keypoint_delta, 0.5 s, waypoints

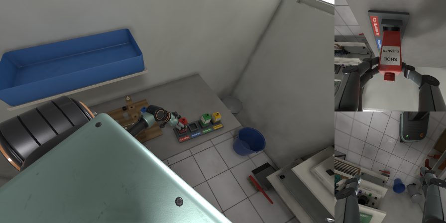R 516 507 -84, 0 100 0, -77 0 64, 126, tips 0 -75 146, 12 74 147, -12 74 147. L 91 730 431, 63 74 22, -35 2 94, 38, tips 0 28 145, 12 -28 147, -12 -28 146. Base. Head 40 55. Camera 875, 0 82 57, 100 0 0

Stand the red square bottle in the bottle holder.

R499499499500501501500501501m500500500 L498511497505498488495500515t500483495i500514497m500514497 B500500500 E499500
